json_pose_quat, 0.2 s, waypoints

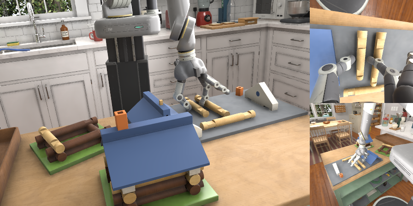R 428 287 41, -5 14 -99, -33 93 15, 34, tips 0 -30 176, 30 125 157, 0 27 178, -30 125 157. Base. Camera 1346 147 410, -93 -1 -36, 2 100 -7
{"arm": {"position": [0.428, 0.287, 0.041], "rotation": [0.013, 0.168, -0.983, -0.073], "gripper": 0.034, "thumb": [0.000, -0.030, 0.176], "index": [0.030, 0.125, 0.157], "middle": [0.000, 0.027, 0.178], "ring": [-0.030, 0.125, 0.157]}, "base": [0.000, 0.000, 0.000]}

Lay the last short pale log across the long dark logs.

{"arm": {"position": [0.428, 0.287, 0.040], "gripper": 0.023, "thumb": [0.000, -0.024, 0.176], "index": [0.030, 0.125, 0.156], "middle": [0.000, 0.021, 0.178]}}
